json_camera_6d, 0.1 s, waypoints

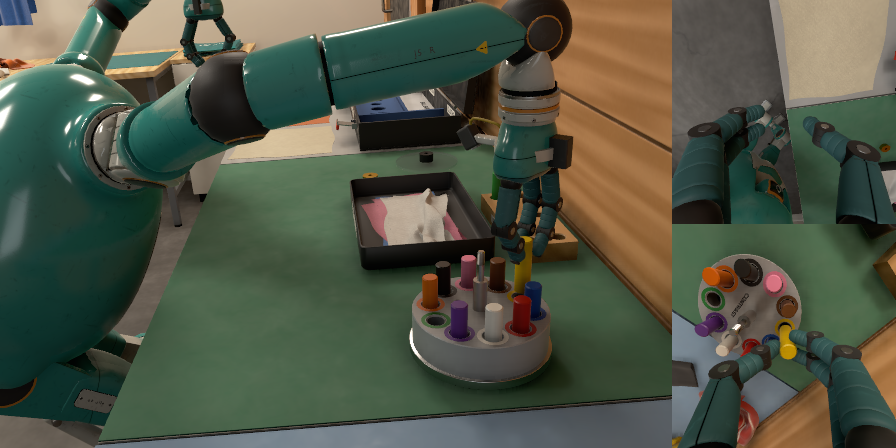R 209 24 687, 9 90 42, 68 -36 63, 8, tips 0 -11 145, 12 14 147, -12 14 146. L -289 -382 1417, 7 91 41, 98 0 -18, 42, tips 0 30 146, 12 -29 147, -12 -29 146. Base. Camera 433, -7 -91 -40
{"right": {"position": [0.209, 0.024, 0.687], "rotation": [-0.724, -0.232, 0.650, 0.684, -0.362, 0.633], "gripper": 0.008, "thumb": [0.000, -0.011, 0.145], "index": [0.012, 0.014, 0.147], "middle": [-0.012, 0.014, 0.146]}, "left": {"position": [-0.289, -0.382, 1.417], "rotation": [0.166, -0.416, 0.894, 0.983, 0.001, -0.182], "gripper": 0.042, "thumb": [0.000, 0.030, 0.146], "index": [0.012, -0.029, 0.147], "middle": [-0.012, -0.029, 0.146]}, "base": [0.000, 0.000, 0.000]}

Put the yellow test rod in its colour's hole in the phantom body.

{"right": {"position": [0.209, 0.027, 0.688], "rotation": [-0.725, -0.232, 0.649, 0.684, -0.362, 0.634], "gripper": 0.000, "thumb": [0.000, -0.002, 0.141], "index": [0.012, 0.005, 0.144], "middle": [-0.012, 0.007, 0.143]}, "left": {"position": [-0.289, -0.382, 1.417], "rotation": [0.166, -0.417, 0.894, 0.983, 0.001, -0.182], "gripper": 0.042, "thumb": [0.000, 0.030, 0.146], "index": [0.012, -0.028, 0.147], "middle": [-0.012, -0.029, 0.146]}, "base": [0.000, 0.000, 0.000]}
